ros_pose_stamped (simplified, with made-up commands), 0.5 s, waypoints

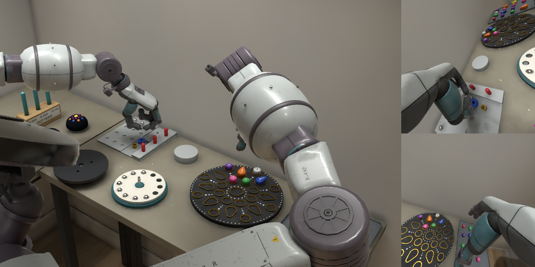R 791 27 280, 0 0 -100, 100 0 0, 119, tips 21 -14 152, 30 130 154, 6 130 155. L 724 528 65, -6 4 -100, -89 46 7, 1, tips 24 -43 133, 27 -73 136, 9 -55 81. Camera 20 -719 962, 51 67 -54, 80 -60 2
right_pose: {position: {x: 0.7907, y: 0.0273, z: 0.2802}, orientation: {x: -0.707, y: -0.707, z: 0.000, w: 0.000}}
right_gripper: {position: 0.1190}
right_thumb: {thumb_x: 0.0213, thumb_y: -0.0136, thumb_z: 0.1519}
right_index: {index_x: 0.0299, index_y: 0.1296, index_z: 0.1536}
right_middle: {middle_x: 0.0057, middle_y: 0.1303, middle_z: 0.1545}
left_pose: {position: {x: 0.7238, y: 0.5278, z: 0.0645}, orientation: {x: 0.520, y: -0.853, z: -0.034, w: 0.015}}
left_gripper: {position: 0.0007}
left_thumb: {thumb_x: 0.0242, thumb_y: -0.0426, thumb_z: 0.1329}
left_index: {index_x: 0.0268, index_y: -0.0726, index_z: 0.1356}
left_middle: {middle_x: 0.0088, middle_y: -0.0547, middle_z: 0.0813}

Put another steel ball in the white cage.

right_pose: {position: {x: 0.7908, y: 0.0273, z: 0.2791}, orientation: {x: -0.707, y: -0.707, z: 0.000, w: 0.000}}
left_pose: {position: {x: 0.6444, y: 0.3507, z: 0.0629}, orientation: {x: 0.516, y: -0.856, z: -0.034, w: 0.020}}
left_gripper: {position: 0.0002}
left_thumb: {thumb_x: 0.0250, thumb_y: -0.0449, thumb_z: 0.1320}
left_index: {index_x: 0.0273, index_y: -0.0688, index_z: 0.1335}
left_middle: {middle_x: 0.0089, middle_y: -0.0548, middle_z: 0.0813}
